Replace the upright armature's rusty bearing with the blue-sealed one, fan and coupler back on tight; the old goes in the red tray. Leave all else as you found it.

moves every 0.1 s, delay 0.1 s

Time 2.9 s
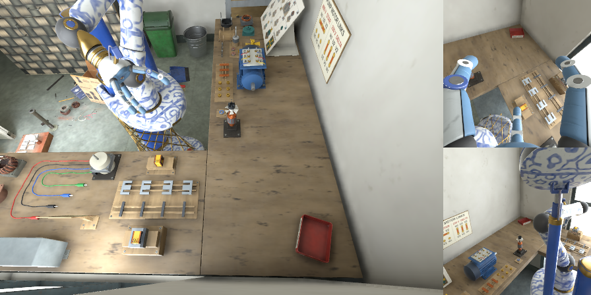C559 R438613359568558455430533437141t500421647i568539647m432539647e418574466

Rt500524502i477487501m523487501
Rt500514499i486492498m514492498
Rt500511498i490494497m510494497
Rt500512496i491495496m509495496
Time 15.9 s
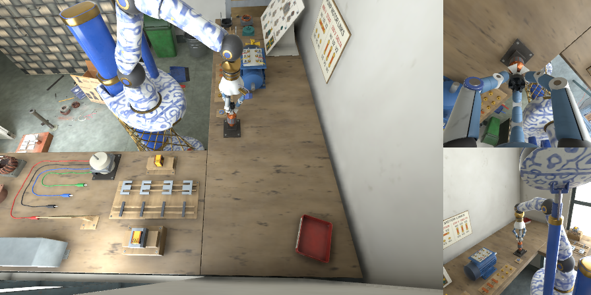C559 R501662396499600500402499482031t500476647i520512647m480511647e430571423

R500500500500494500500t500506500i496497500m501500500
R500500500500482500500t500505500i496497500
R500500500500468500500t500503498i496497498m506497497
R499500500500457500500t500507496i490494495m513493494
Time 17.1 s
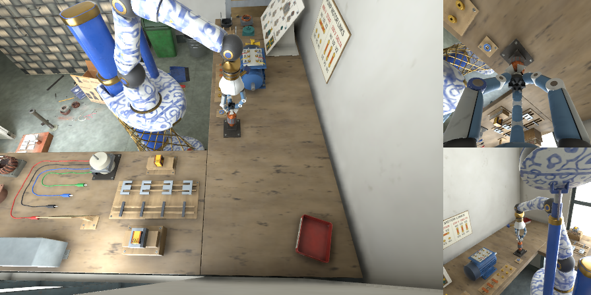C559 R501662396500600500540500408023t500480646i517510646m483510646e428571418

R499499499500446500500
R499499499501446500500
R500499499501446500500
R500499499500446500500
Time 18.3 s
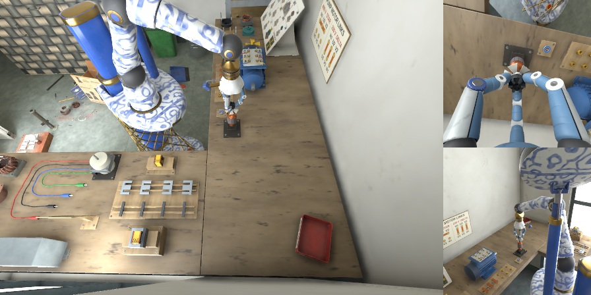C559 R501662396500600499524501597023t500480646i516510646m483510647e425572410

R500499499501447500500
R501499500500447500500e498503487
R501499500500447500500
R500499500500455500500
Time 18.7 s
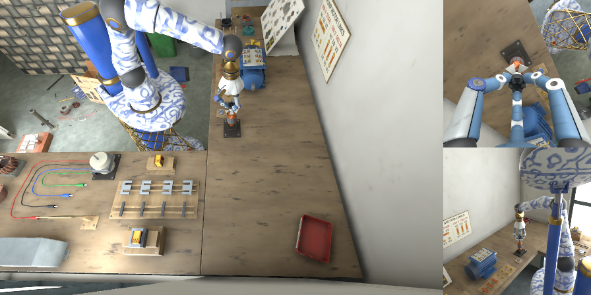C559 R501662396500600500446500584023t500480646i516510646m482510647e424573405

R500499500500466500500
R500499500500480500500
hold
hold
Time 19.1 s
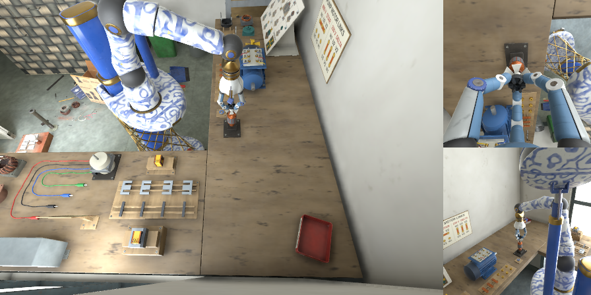C559 R501662396500600500416500554023t500480646i516510646m482510647e424574401

R500499500500501500500t500510496i489493494m512491494
R500499500500505500500t500503499i496497498m504497498
R500499500500516500500t500499500i501500500m499500500
R501499500500528500500t500499500i501501500m499500500
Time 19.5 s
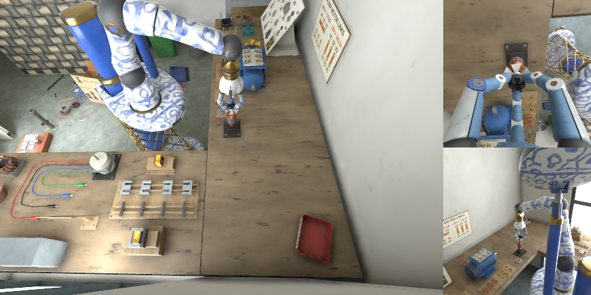C559 R501661396500600500420500559025t500479647i517510647m482511647e424574402

R500500500500540500500t500498500i501501500m498500500
R500500500499550500500t500498500i501502500m498500500
R500500500499553500500t500495500i503503500m496502500
R500500500500554500500m497502499
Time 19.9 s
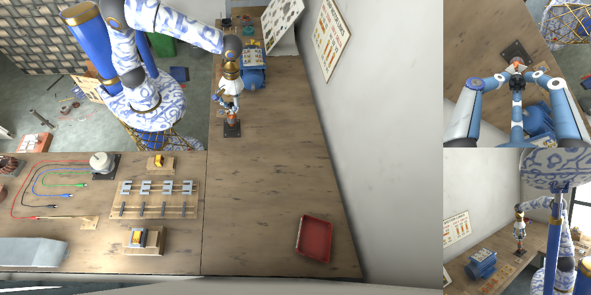C559 R501661396500600500472500596030t500477647i519512647m480511647e425573405

R500500500500554500500
R500500500500554500500
R500499500499554500500
R499499500499554500500
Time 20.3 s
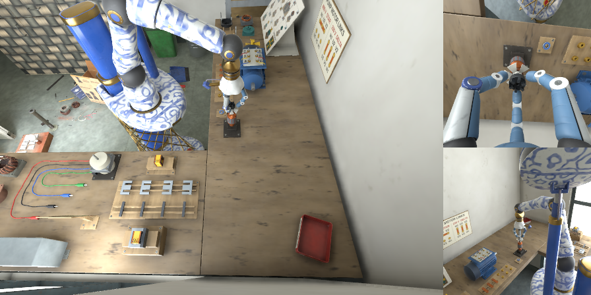C559 R501661396500600500553500585036t500473647i522513647m477513646e425572409

R500500500500554500500
R500500500500554500500
R500500500500554500500
R500500500500554500500
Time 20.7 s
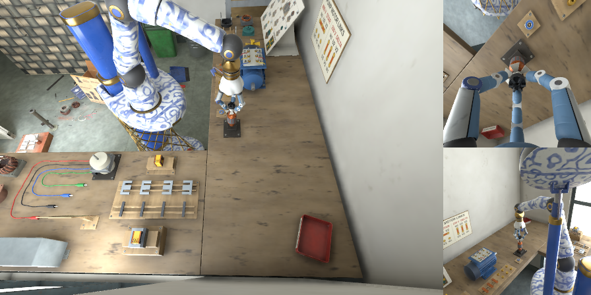C559 R501661396500600500598500519037t500473647i522513647m477513646e426572413

R500500500500555500500
R500499500500554500500
R499499500499553500500
R499500500499554500500
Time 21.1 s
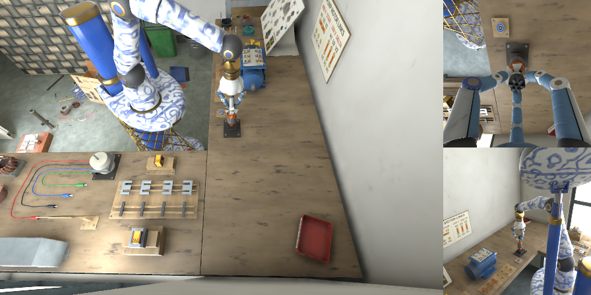C559 R501661396500600500580500440037t500473647i522513647m477513646e427571416

R500500500500554500500
R500500500500555500500
R500500500499555500500
R500500500499553500500
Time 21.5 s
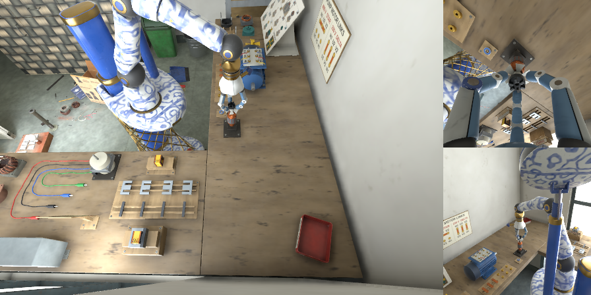C559 R501661396499600500510500400037t500473647i522513647m477513646e428571419

R500500500500554500500
R500500500500554500500
R500500500499554500500
R500500500499553500500
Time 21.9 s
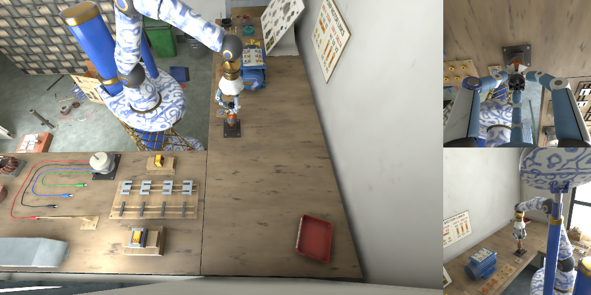C559 R501661396500600500433500425037t500473647i522513647m477513646e429571421

R500500500499547500500
R500499500500538500500
R500499500500521500500
R499500499500507500500
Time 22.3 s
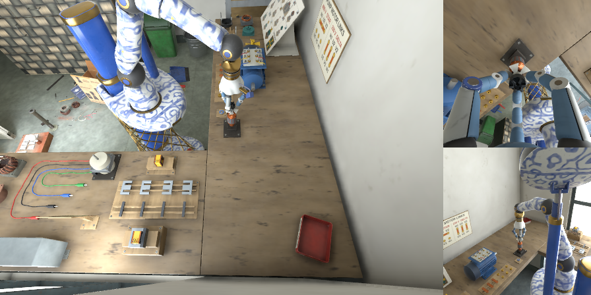C559 R501661397500600500403500476037t500473647i522513647m477513646e430571423

hold
hold
R500500500500499500500t500503500i497498500m502499500
R500500500500498500500t500506500i495496500m504498500
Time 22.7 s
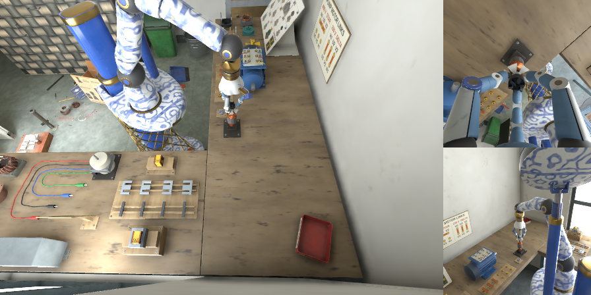C559 R501661396500600500402500482037t500473647i522513647m477513646e430571424

R500500500500497500500
R500499500500494500500t500506500i495497500m504498500
R500499500500482500500t500501499m504498500
R500500500500468500500t500500499i499499499m504498500
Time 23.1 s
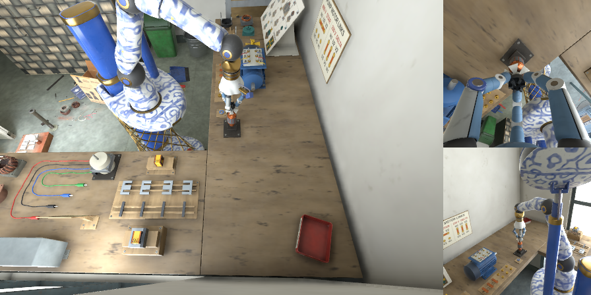C559 R501661396500600500403500477027t500478647i518511647m481511647e430571423

R500500500500457500500t500506497i493494496m506497497
R500500500500449500500t500512496i487491493m512495494
R500500500501447500500t500515494i482488490m517492491
R500499500501446500500
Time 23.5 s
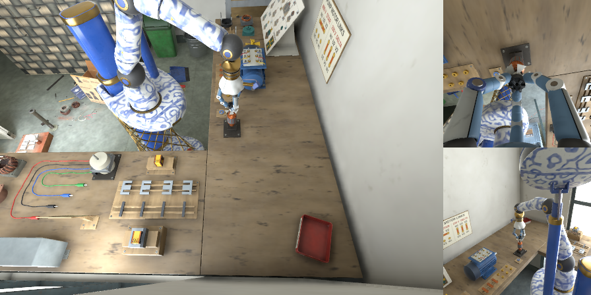C559 R501661396499600499442499419024t500480646i517511647m482509646e429571422

R500499500501446500500i483488490
R499499500500446500500
R499499500500446500500
R500499499501447500500
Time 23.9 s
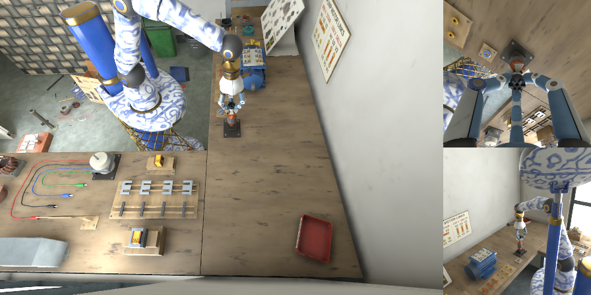C559 R501661397500600499521499402023t500481646i517510647m482509646e428571419

R500499499501446500500
R500499499500446500500m517494491
R500499499500447500500
R500499499501446500500
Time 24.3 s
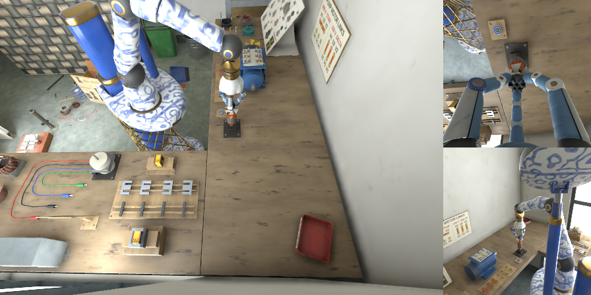C559 R501661396500600500586500449023t500480646i517510647m482509646e427571417

R500499500501446500500
R500499500500447500500e497501491
R500499500500447500500
R500499499500446500500
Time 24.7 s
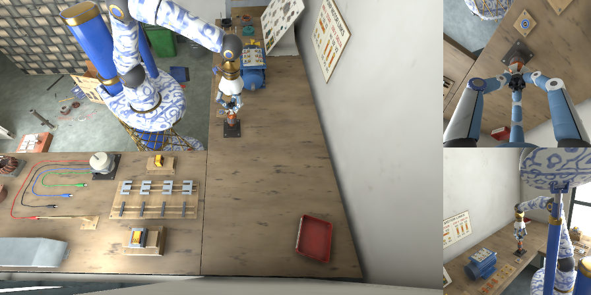C559 R501661396500600500596500528023t500481646i517510647m483510646e426571413

R500499500500446500500
R500499500500446500500
R500499500501446500500
R500499500500447500500
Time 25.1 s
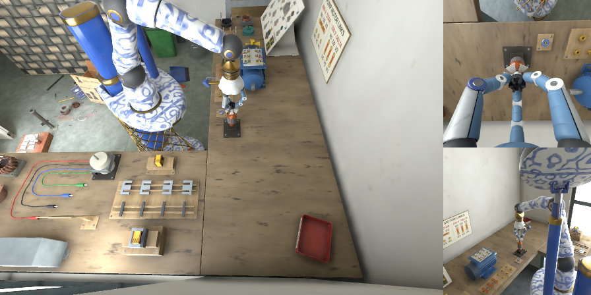C559 R501661396500600500544500590023t500481646i517510647m483510646e425572410

R500499500500447500500
R500499500500446500500
R500499500501445500500
R500499500501448500500
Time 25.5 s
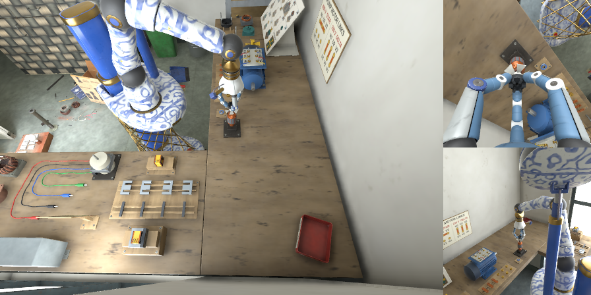C559 R501661396500600500474500596023t500481646i517510647m483510646e425573406

R500499500500456500500
R500499500500465500500
R500499500500480500500
hold
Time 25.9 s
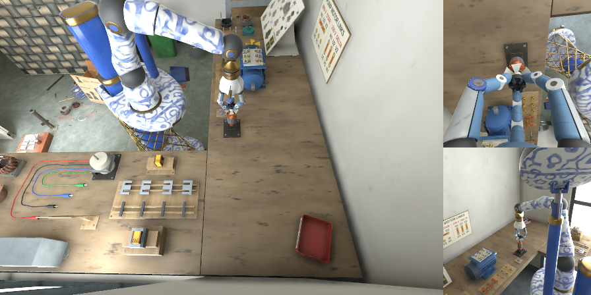C559 R501661396499600500417500556023t500481646i517510647m482510646e424574403

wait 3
R500498500
hold
hold
Rt500506498i491494496m509497497
R500498500500504500500t500499500i499500500m500499500
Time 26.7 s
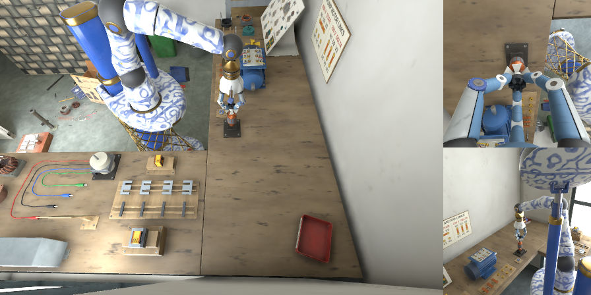C559 R501661396500600500416500554023t500481646i517510647m483510646e424574402

R500498500500516500500i501500500m499500500
R499499500500528500500t500499499i501500499m499501499
R499499500500540500500t500498499i501501499m498501499
R500500500500550500500t500498500i502502500m498501500
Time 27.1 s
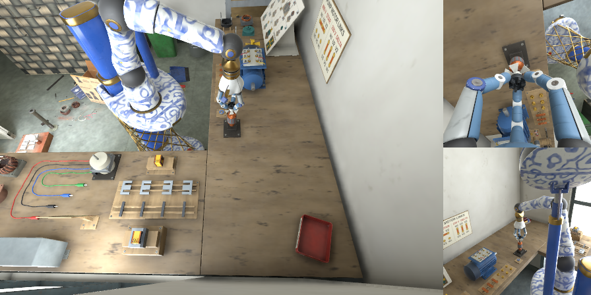C559 R501661396500600500437500578028t500478646i519511647m481512646e424573404

R500500500500553500500t500495500i504503500m496502500
R500500500500554500500t500496501i503502500
R500500500499554500500m498501500
R500499500499555500500
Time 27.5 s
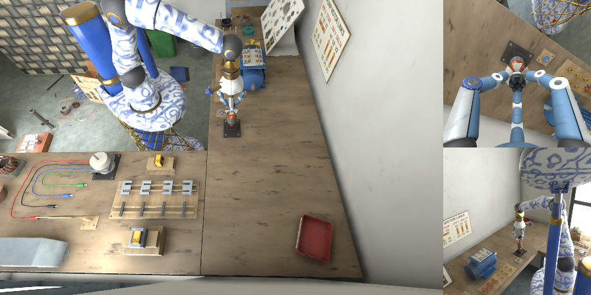C559 R501661396500600500513500599036t500474647i522513647m477513646e425572408

R500499500500554500500
R500500500500554500500m500500501
R500500500500554500500
R499500500500553500500
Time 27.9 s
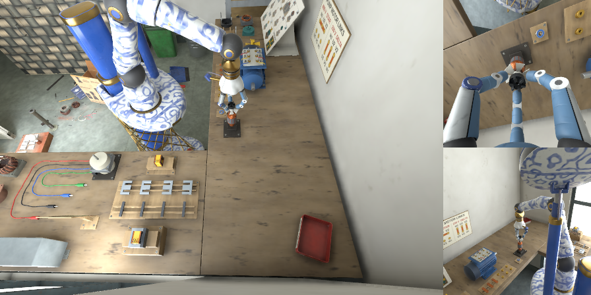C559 R501661396500600500582500557037t500473647i523513647m477514646e426572412

R499500500500554500500
R500500500499555500500
R500499500499554500500
R500499500500553500500
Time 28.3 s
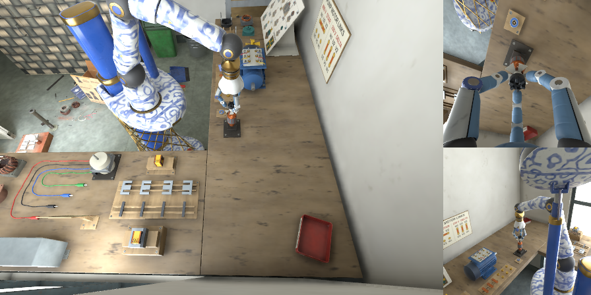C559 R501661396500600500597500477037t500473647i523513647m477513647e427571415

R500500500500554500500
R500500500500554500500
R500500500500554500500
R500500500500555500500
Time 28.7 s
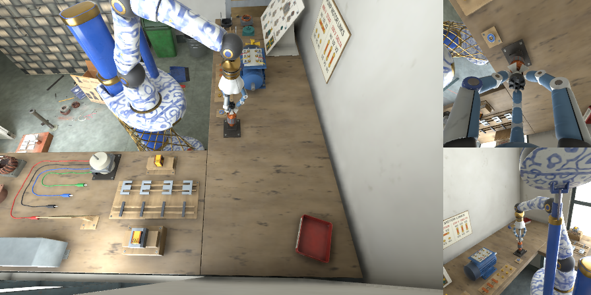C559 R501661396500600500549500413037t500473647i523513647m477513647e428571418

R500500500499554500500
R500500500499554500500
R499500500500553500500
R499500500500554500500
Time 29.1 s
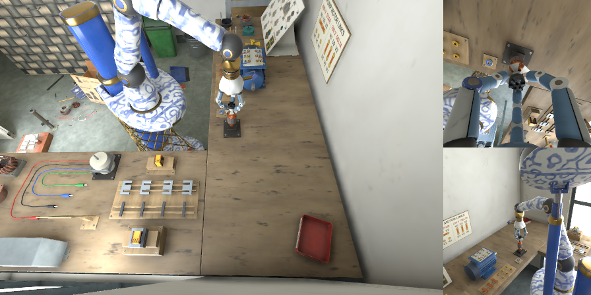C559 R501661396500600500469500405037t500473647i523513647m477513647e428571420

R500499500499555500500
R500499500499553500500
R500500500500547500500
R500500500500537500500
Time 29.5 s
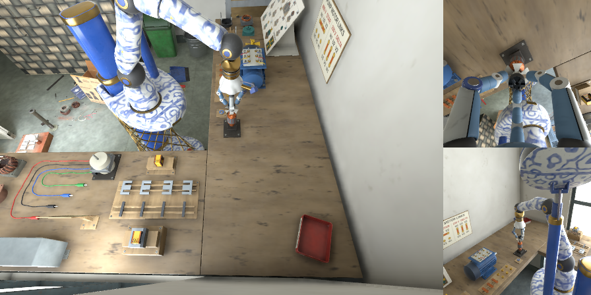C559 R501661396500600500410500457037t500473647i523513647m477513647e429571423

R500500500499521500500
hold
R500500500500501500500
hold
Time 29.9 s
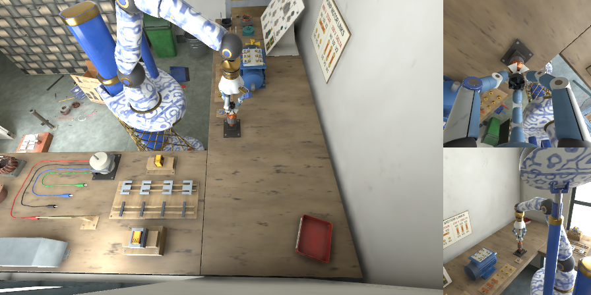C559 R501661396500600500402500482037t500473647i523513647m477513647e430571424

Rt500504500i497498500m503498500
R500500500500499500500t500506500i495497500m505497500
R500501500500498500500t500506500
R500501500500497500500t500506500i495497500m505497500
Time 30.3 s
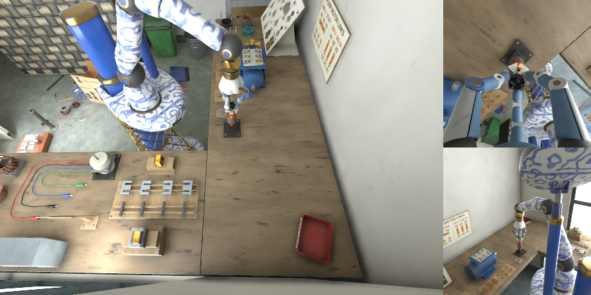C559 R501661396500600500402500482029t500478647i520512647m480512647e430571424

R500500500500494500500t500501500i495497500m501499500
R499500500500482500500t500502499i498498499m503498499
R499500500500468500500t500507497i492495496m509495496
R500500500500457500500t500513494i487492492m515492492
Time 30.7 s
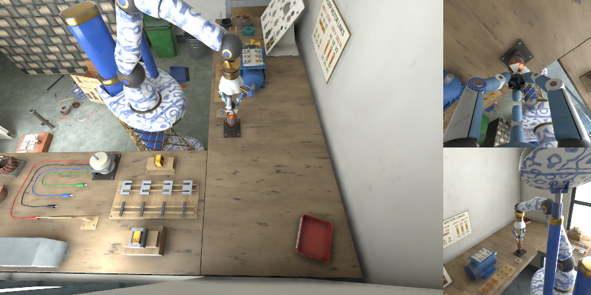C559 R501661396500600500407500462026t500479647i517510647m481510647e429571423

R500500500501449500500t500515493i484491491m517491491
R500499500501446500500t500515493i484490491m517491491
R499499500500446500500i485490491m517490491
R499499500500446500500
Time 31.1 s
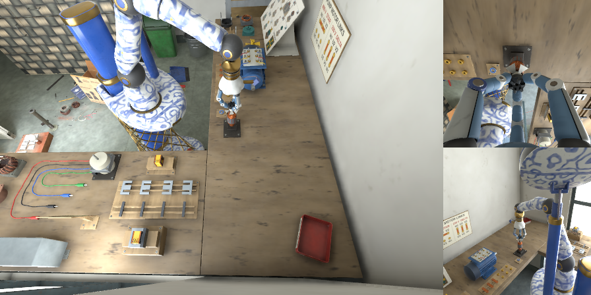C559 R501661396500600500460500408023t500480647i516510646m482510647e429571421

R499499500501446500500t500514494
R499499500501446500500
R499499500500447500500
R499499500500446500500e497501491
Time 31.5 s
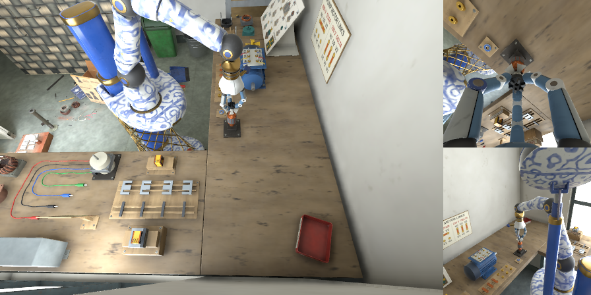C559 R501661396500600500540500408023t500480647i516510646m483510647e428571419

R500499500500445500500
R500499499501446500500
R499499500501446500500
R500499500500447500500
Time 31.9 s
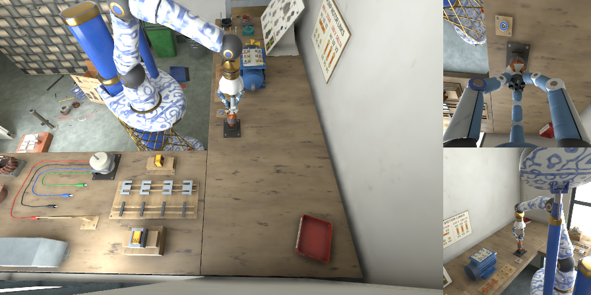C559 R501661397500600500595500468023t500480647i516510646m483510647e427571415

R500499500500446500500
R500499499500446500500
R500499499500447500500
R500499500500446500500
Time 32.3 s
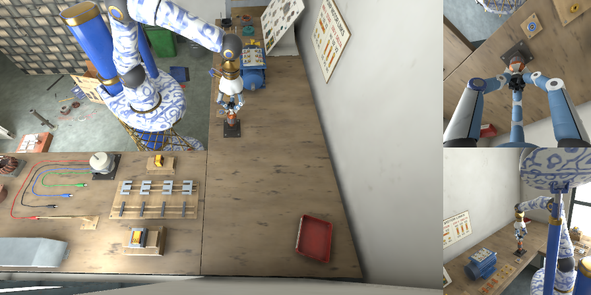C559 R501661397500600500588500548023t500480647i516510646m483511647e426572413

R500499500500446500500
R500499500500446500500m516489491
R500499499500446501500
R500499500501446501500
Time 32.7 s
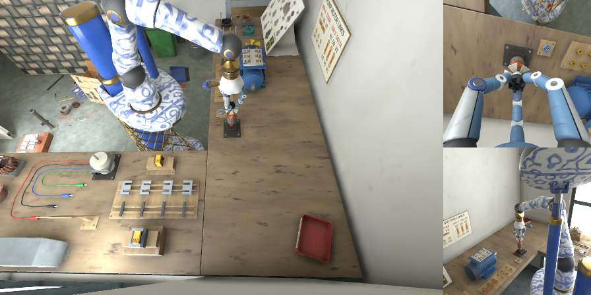C559 R501661396500600500535500594023t500480647i516510646m483510647e425572410

R500499500501445500500
R500499500500446499500
R500499500500448500500
R500499500500455500500
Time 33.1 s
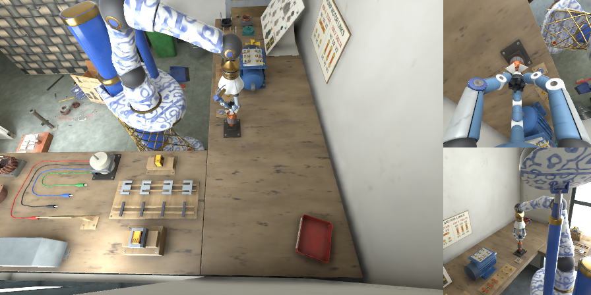C559 R501661396500600500446500584023t500480647i516510646m482510647e424573406

R500499500500465500500
R500499500500481500500
Ri486489492m516489491
R500499500500499500500
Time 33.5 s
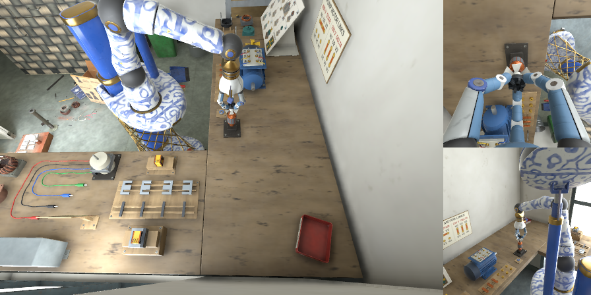C559 R501661396500600499416500555023t500480647i516510646m482510647e424574403

hold
Rt500511495i489492494m512491493
R500499500500501500500t500504498i496497498m504497498
R500499500500505500500t500499500i501500500m499500500
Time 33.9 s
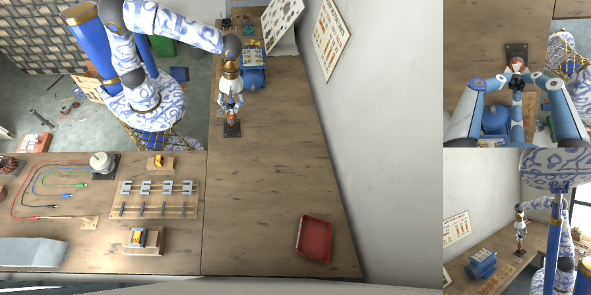C559 R501661396500600500416500554024t500480647i516510646m482510647e424574403

R500499500500516500500t500499500i501501500m499500500
R500499500500528500500t500498500i501501500m499501500
R500500500500540500500t500498500i501501500m498501500
R500500500500550500500t500495500i504503500m496502500
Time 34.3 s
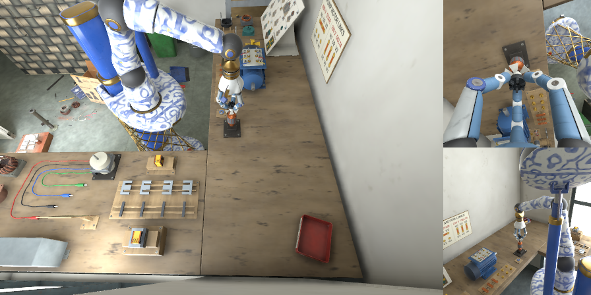C559 R501661396500600500437500578028t500478647i519511647m480512647e424573404

R500499500500554500500m497501500
R500500500500554500500
R500500500500553500500
R500500500499554500500
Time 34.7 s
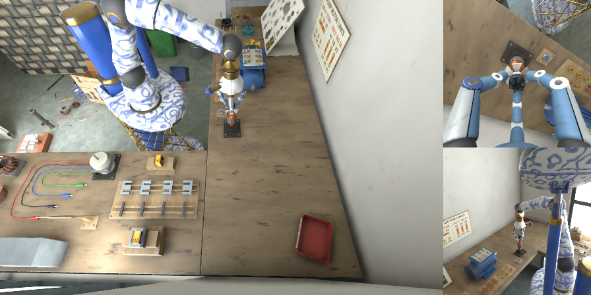C559 R501661396500600500514500599036t500473647i523513647m477513647e425572408

R500500500500554500500
R500500500500554500500
R500499500500554501500
R499499500500554500500
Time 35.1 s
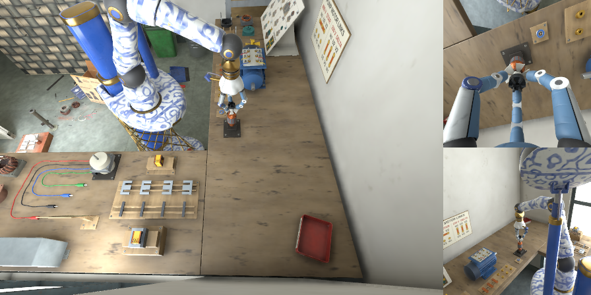C559 R501661396500600500582500557037t500473647i523513647m477513647e426572412

R499500500500554500500
R500500500500554500500
R501500500499554500500
R500500500499553500500
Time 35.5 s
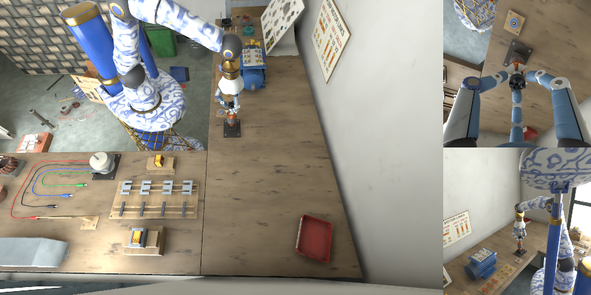C559 R501661396500600500597500477037t500473647i523513647m477513647e427571415

R499500500500554500500
R500500500500554500500
R500499500500554500500
R500499500500553500500
